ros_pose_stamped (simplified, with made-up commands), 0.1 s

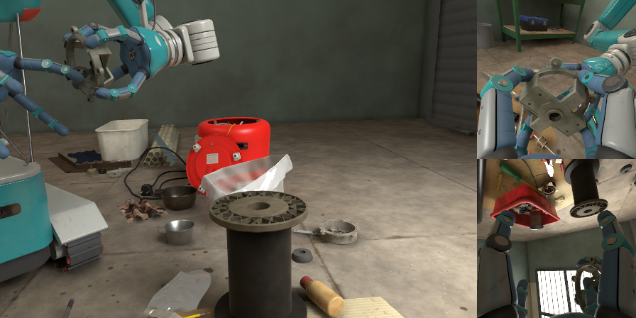R 425 45 363, 77 33 -55, 17 72 67, 126, tips 0 -73 123, 72 0 123, 0 68 125, -72 0 123. L 446 109 424, -5 -99 -16, -59 -10 80, 78, tips 0 44 122, 45 0 123, 0 -48 123, -46 0 122. Camera 989 -177 413, -65 72 -23, 75 66 -3
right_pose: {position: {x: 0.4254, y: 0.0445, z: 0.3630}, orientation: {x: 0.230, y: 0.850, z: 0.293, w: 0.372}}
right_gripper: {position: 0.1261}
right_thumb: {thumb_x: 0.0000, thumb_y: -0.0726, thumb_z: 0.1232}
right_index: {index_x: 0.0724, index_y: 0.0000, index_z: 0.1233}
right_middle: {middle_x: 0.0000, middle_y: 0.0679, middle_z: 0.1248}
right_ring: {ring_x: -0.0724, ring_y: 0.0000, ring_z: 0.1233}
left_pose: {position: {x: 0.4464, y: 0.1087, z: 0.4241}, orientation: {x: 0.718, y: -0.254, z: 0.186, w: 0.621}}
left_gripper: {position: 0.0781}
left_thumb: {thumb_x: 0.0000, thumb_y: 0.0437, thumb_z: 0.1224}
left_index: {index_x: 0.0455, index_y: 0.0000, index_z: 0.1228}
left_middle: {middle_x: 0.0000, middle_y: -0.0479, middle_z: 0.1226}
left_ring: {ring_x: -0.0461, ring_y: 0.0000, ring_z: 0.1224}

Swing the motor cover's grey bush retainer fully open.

right_pose: {position: {x: 0.4165, y: 0.0462, z: 0.3493}, orientation: {x: 0.214, y: 0.860, z: 0.276, w: 0.373}}
right_gripper: {position: 0.1132}
right_thumb: {thumb_x: 0.0000, thumb_y: -0.0725, thumb_z: 0.1232}
right_middle: {middle_x: 0.0000, middle_y: 0.0490, middle_z: 0.1287}
right_ring: {ring_x: -0.0723, ring_y: 0.0000, ring_z: 0.1233}
left_pose: {position: {x: 0.4506, y: 0.1066, z: 0.4338}, orientation: {x: 0.711, y: -0.248, z: 0.192, w: 0.629}}
left_gripper: {position: 0.0635}
left_thumb: {thumb_x: 0.0000, thumb_y: 0.0069, thumb_z: 0.1083}
left_index: {index_x: -0.0074, index_y: 0.0010, index_z: 0.0966}
left_middle: {middle_x: 0.0030, middle_y: 0.0065, middle_z: 0.0977}
left_ring: {ring_x: 0.0070, ring_y: 0.0010, ring_z: 0.0966}
